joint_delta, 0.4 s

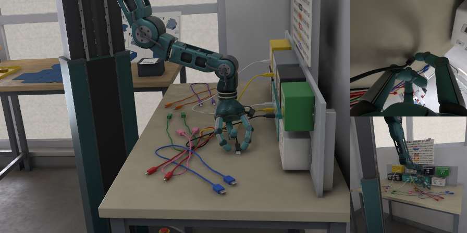R joints -43 15 58 0 -73 68, 430 202 13, 58 -28 -77, 69 -33 64, 37, tips 0 29 106, 22 13 152, -22 13 152. Torso joints 834. Base. Camera 1424 -544 554, -83 46 -33, 51 86 -7

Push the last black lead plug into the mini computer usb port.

R492512482501507543499t500500500i500500500m500500501 B500500500
